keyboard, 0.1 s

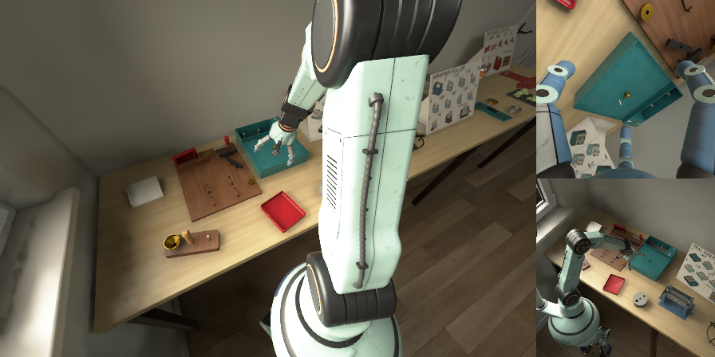R 32 524 576, -19 94 30, -63 -35 69, 138, tips 0 -77 147, 67 38 146, -66 38 147. Base. Camera 700, 0 78 63, 100 0 0

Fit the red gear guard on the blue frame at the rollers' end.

> a25 f1 s6 k1 q1 l1
